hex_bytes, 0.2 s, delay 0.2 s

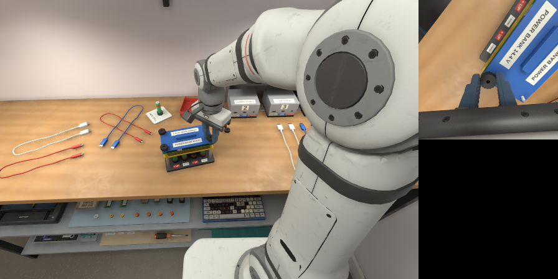R 5 462 428, 0 100 0, -80 0 60, 24. Base. Camera 582, 0 74 67, 100 0 0

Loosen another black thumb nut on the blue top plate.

8097FC8097FB7E5809B1C800800800
